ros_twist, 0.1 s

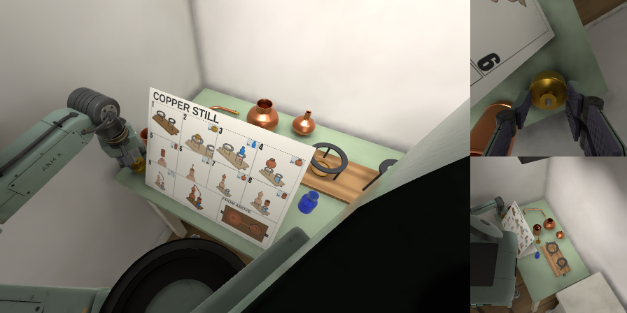R 697 1 47, 17 -2 -99, 6 100 -1, 44. Base. Camera 216 -43 564, 48 -35 -81, -58 -81 0

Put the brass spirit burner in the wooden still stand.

twist: {linear: {x: 0.000, y: 0.000, z: 0.000}, angular: {x: 0.00, y: 0.00, z: 0.00}}
gripper: {position: 0.004}
cmd_vel: {linear: {x: 0.000, y: 0.000}, angular: {z: 0.00}}
